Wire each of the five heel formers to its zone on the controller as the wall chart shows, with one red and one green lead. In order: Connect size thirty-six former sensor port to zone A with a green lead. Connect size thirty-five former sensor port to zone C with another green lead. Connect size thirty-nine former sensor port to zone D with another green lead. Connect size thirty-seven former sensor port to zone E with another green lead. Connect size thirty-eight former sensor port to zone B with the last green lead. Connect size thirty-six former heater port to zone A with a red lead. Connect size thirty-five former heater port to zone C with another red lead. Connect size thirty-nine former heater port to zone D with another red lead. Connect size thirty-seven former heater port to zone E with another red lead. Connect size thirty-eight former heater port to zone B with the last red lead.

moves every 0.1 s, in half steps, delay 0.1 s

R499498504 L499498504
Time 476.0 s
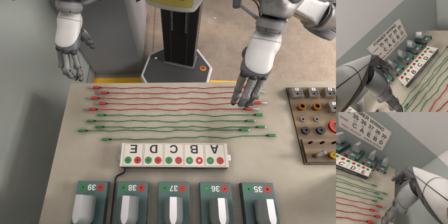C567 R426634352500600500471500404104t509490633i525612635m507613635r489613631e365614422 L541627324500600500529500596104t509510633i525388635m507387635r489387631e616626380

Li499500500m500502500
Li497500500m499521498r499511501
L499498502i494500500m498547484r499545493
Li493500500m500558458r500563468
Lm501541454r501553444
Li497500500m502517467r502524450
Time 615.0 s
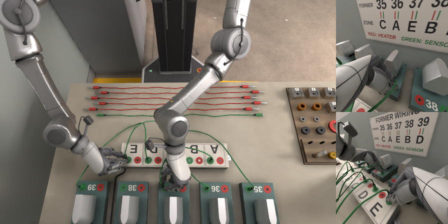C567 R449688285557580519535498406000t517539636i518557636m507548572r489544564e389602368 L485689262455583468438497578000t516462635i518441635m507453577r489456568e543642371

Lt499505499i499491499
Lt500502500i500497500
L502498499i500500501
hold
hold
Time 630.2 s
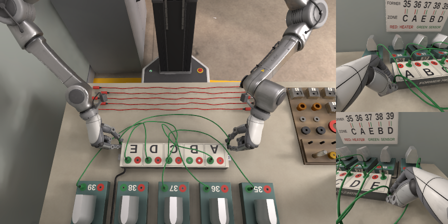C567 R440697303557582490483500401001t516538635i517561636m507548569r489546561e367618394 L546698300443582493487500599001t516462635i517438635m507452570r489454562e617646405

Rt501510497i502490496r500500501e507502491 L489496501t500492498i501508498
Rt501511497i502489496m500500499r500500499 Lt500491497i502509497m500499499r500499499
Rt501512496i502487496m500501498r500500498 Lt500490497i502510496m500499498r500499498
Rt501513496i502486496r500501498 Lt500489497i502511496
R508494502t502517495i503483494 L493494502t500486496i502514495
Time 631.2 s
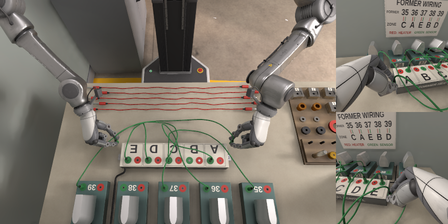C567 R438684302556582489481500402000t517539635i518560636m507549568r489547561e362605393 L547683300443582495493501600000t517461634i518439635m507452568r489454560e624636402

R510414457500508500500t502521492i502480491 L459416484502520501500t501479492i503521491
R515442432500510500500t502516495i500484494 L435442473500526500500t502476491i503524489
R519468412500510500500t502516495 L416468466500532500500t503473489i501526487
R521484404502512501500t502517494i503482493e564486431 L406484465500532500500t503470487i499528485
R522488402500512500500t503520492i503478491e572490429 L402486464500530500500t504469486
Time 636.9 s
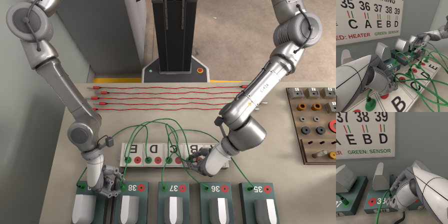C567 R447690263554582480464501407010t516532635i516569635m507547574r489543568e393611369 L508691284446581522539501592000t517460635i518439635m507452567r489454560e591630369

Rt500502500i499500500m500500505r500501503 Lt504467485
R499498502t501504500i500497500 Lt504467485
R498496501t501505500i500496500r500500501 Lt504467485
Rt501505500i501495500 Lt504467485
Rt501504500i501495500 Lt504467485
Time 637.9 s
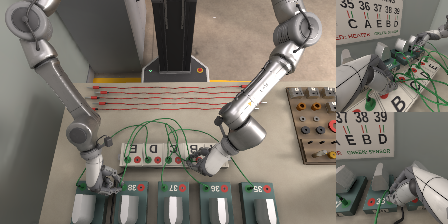C567 R446689262554582480464501407000t517540635i517560636m507547580r489544572e392611369 L508691284446581522539501592000t517460635i518439635m507452567r489454560e591630369

R500510500t501513495i502490495m500500496r500500497 Lt504468485
R499514502t501513495i502489495r500500497 Lt504468485
R499516502t501512496i502488496m500500497r500500497 Lt504468486
R501520502t501509497i502490497m500500497r500500497 Lt504468486
R501524502t500506498i501493498m500500497r500500497 Lt504468486
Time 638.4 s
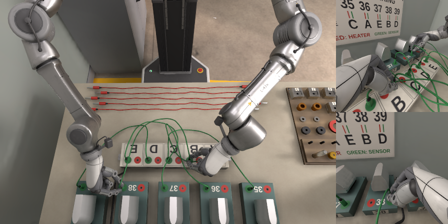C567 R446690262554582480464501407000t517543634i518561635m507547575r489544567e394612368 L508691284446581522539501592000t517460634i518439635m507452567r489454560e591630369

R501526504t500506499m500500497r500501497 L499508502t504468486
Lt504468485
Lt504468485
Lt504468485
Lt504468485
Lt504468486
R499528504 Lt504468486
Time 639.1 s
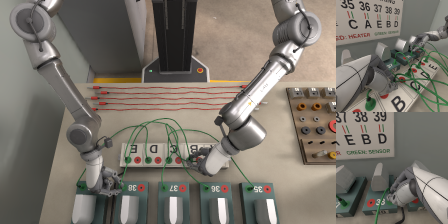C567 R446690262554582480464501407000t517543634i518561635m507548572r489545564e394613368 L508691284446581522539501592000t517460634i518439635m507452567r489454560e590630369

R499530504 Lt504468486
R501530502 Lt504468485
R504532501 Lt504468485
R505532504 Lt504468485
R507528506 Lt504468486
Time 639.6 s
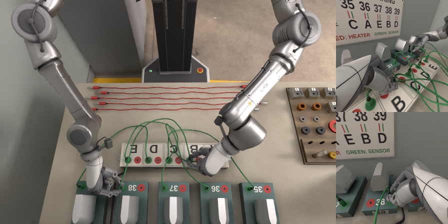C567 R446693262554582480464501407000t517539635i517561635m507547572r489545564e395615369 L508691284446581522539501592000t517461635i518439635m507452567r489454560e590630369

R505506506t501511497 Lt504467485i505530485
Rt501512496i501491497 Lt504467485
R502504501t502513496i502490497m500500499r500501499 Lt504467485
Rt501514495i502488496m500501498r500501498 Lt504467485
Rt501515495i502488496m500501497 Lt504467485
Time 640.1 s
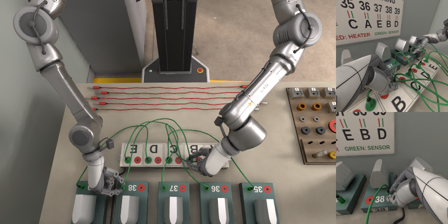C567 R446694262554582480464501407000t517540635i517561635m507548572r489545564e395615369 L509691284446581522539501592000t517461635i518439635m507452567r489454560e591630369

Rt502515495r500501498 Lt504467485
Rt502515495m500500498 Lt504467485
Rt502514495r500501498 Lt504467485
R502502501t501507498i501494498r499500500 Lt504467485
R500498500t500499500i500501500m500500501r500499501 Lt504467485
R500494500 Lt504467485
R501492502i500501500 Lt504467485
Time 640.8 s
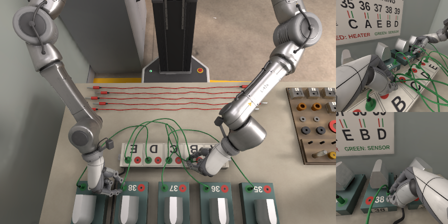C567 R446693262554582480464501407002t516537635i517562636m507549569r489546562e394615369 L509691284446581522539501592000t517461635i518440635m507452567r489454560e591630369

R503488503t500500499i500501500 Lt504467485
R503484503t500499500i500502500 Lt504467485
R505484504t499495500i499505500m500500501r500500501 Lt504467485
R503486503t499495500i499506500m500501503r500499505 Lt504467485
R501490502t499497500i499504500m500499507r500499506 Lt504467485
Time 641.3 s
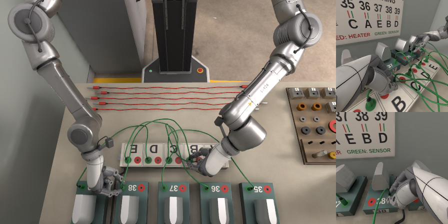C567 R446690262554582480464501407008t516533635i517567636m507549571r489545564e393612369 L509691284446581522539501592000t517461635i518439635m507452567r489454560e591630369

Ri500501500m500499505r500499506 Lt504467485
Rr500499504 Lt504467485
Rm499500502r500499503 Lt504467485
Rt501503500m499499505 Lt504467485
R502500501t501506499i500496500r500500501 Lt504467485
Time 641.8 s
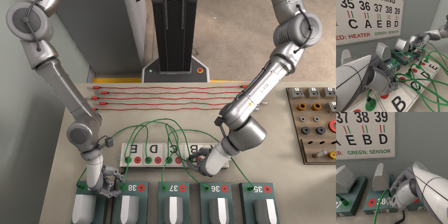C567 R447689262554582480464501407009t516533635i517568636m507547578r489543571e393611369 L509691284446581522539501592000t517461635i518439635m507452567r489454560e591630369

R503500497t501507500i500495500 Lt504467485
Rt501506500i500494500 Lt504467485
Rt501505500i501494500 Lt504467485
Rt500499500i501494500 Lt504467485
Ri501494500 Lt504467485
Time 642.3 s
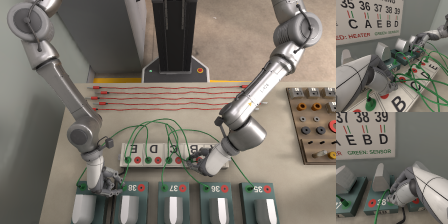C567 R447689262554582480464501407000t517540635i517561636m506547581r489543571e393611368 L509691284446581522539501592000t517461635i518439635m507452567r489454560e591630369

R499502502t501506498i501496498m500500499 Lt504467485
R498504501t502513496i501493497m500500497r500500498 Lt504467485
R497508503t502518494i501490495m501500496r500500497 Lt504467485
R499510502t502515495r500500497 Lt504467485
R499514502t501513496i502487495m500500497r500500497 Lt504467485
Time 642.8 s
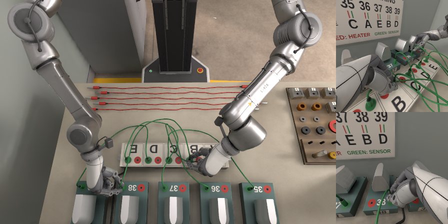C567 R446689262554582480464501407000t517542634i517560636m507547577r489544568e394612368 L509691284446581522539501592000t517461635i518439635m507452567r489454560e591630369

R499518502t501513496m500500497r500500497 Lt504467485
R499522504t500507498i501493497m500500497r500500497 Lt504467485
R499526504i501493498m500500497r500501497 Lt504467485
R499528504 Lt504467486
Lt504467486
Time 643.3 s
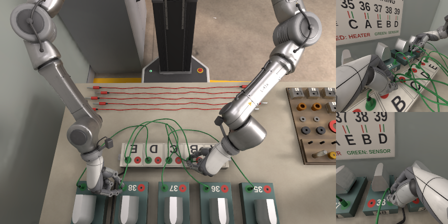C567 R446690261554581480464501407000t517542634i517561636m507547573r489544564e394613368 L509691284446581522539501592000t517460634i518439636m507452567r489454560e590630369

Lt504468485
Lt504468485
Lt504467485
Rt500507498m500500501r500500501 Lt504467485
R500526506 Lt504468485
R500526508 Lt504468485
R500526508 Lt504467485
R499526510 Lt504467485
R501526511 Lt504467485
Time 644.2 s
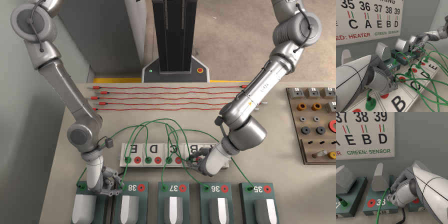C567 R446690262554582479464500407000t517542634i517561636m507547573r489545564e394614369 L509691284446581522539501592000t517460635i518439636m507452567r489454560e590630369

Lt504467485
Lt504467485
Lt504467485
Lt504467485
Rt501507498 Lt504467485
R501516504t500503499i500497499 Lt503472487i504527487m500500501r500500501
R501514504t500499500i500501500 L499506502t501486494i501513494m500503504r500502505
R501510502 L499504502t500502499i499498499m500503508r500503510
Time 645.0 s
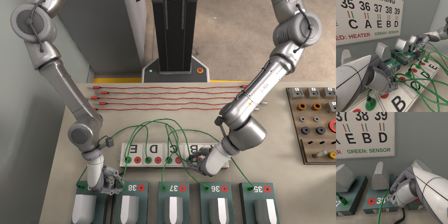C567 R446691262554582480464501407000t517541634i518561636m507547573r489545564e393614369 L509691284446581522539501592000t517460635i518439636m507452568r489454560e591630369

R501506502500500500500t500499500i500501500 L499502502t499506500i498493500m500500511
R501500502 L501500504t499506500i499492501m500499508r500501506
R499492502t500500499i500500499 L501494504t499505500r500500503
R492476506t499497499i499505499m500500501r500500501 L508476502t500502500i500499500e504484493
R482454512t500496499i499507499m500500502r500499503e480460496 L520454497
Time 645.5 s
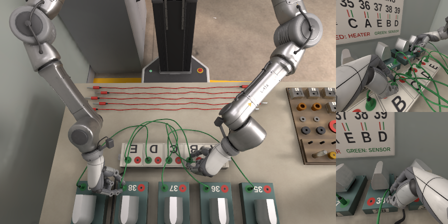C567 R446691262554582480464501407002t516537634i518563635m507547573r489545565e393614370 L509691284446581523539500592009t516468634i517431636m507453579r489457571e591630369

R473440521499500504500i499505500m500500502r500499505e466440501 L531440501497500497500t500499500
R470438533501498511500m500500502r500499505e462428504 L537436510496498491500
R475442543505496518500t500500501m500500502e471416498 L537440523495496480500
R480450548507494527500m500500502r500500502e486408492 L534448535494494471500
R483454553507492533500i500499500m500500502 L534456541495494467500
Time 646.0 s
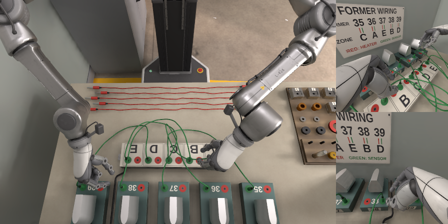C567 R439675271543588482466498406009t516533634i517569635m507547577r489543571e381592371 L519674287458589517536499593008t516467634i517432635m507453580r489457572e605618371

R482456557508492538500m500500502 L535458543493494465500
R480462563510494538500m500500502 L536462548493494465500
R479468567510494536500m500500502 L539468551493494465500
R477476566510494536500e508432500 L541478551493494465500
R479488565510492538500e516448494 L539486551493494465500
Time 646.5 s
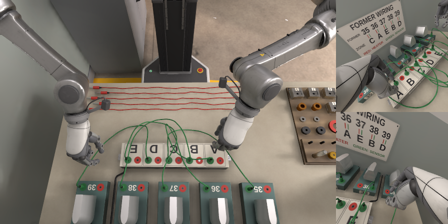C567 R432666286516598489472494404008t516534635i517568635m507547580r489543571e379574373 L529666298485598509530496595008t516467634i517432635m507453580r489457572e614611374

R480498563508492538500e516460494 L536498548496494463500
R480508561508494538500 L535508545496494463500
R480514563510494538500e515492490 L536516548496494463500
R479520567510494536500e506510493 L539522551494494463500
R478526571510494536500e502528492 L541526553494494463500
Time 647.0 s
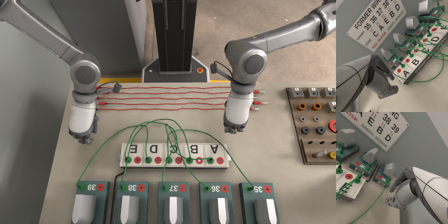C567 R425668305479598496481492402008t516534635i517568635m507547580r489543571e381566373 L542668312520598502520494598008t516467634i517432635m507453580r489457572e617609376

R478528571508494538500e500534492 L543528554494494463500
R478528571508494538500e512534487 L543530554494494463500
R478530569508494536500e512542489 L541532553496492463500
R482528563508494536500e512542487 L538530548496492462500
R482528555508494536500e522540481 L534530541495494461500
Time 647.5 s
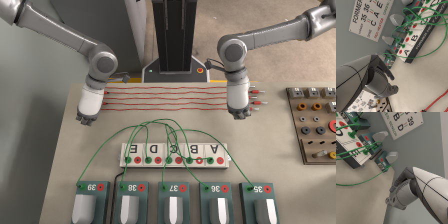C567 R418674322451587500488494401008t516534635i517568635m507547580r489543571e381573371 L554674324548588498512495599008t516467634i517432635m507453580r489457572e617612377

R483532551508494536500e520556483 L529534537494494463500
R484536549507496533500e521560485 L527538537495492465500
R484544549504496528500 L531546538496494470500
R481556551504496522500 L536558540496496476500
R482558549505496518500 L533560537497496480500
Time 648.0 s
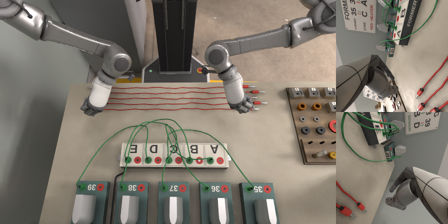C567 R411686337426567502495498400008t516534635i517568635m507547580r489543571e386590367 L565686335574568497505499600008t516467634i517432635m507453580r489457572e612622378

R486556540503498518500e525554493 L527558531497496482500e485534508
R490550528502498515500e527548491 L521552523498498485500
R492544521503498511500e522542496 L515544515498498487500
R494528515502498507500e515528498 L507530510498498491500
R498510508 L502512507
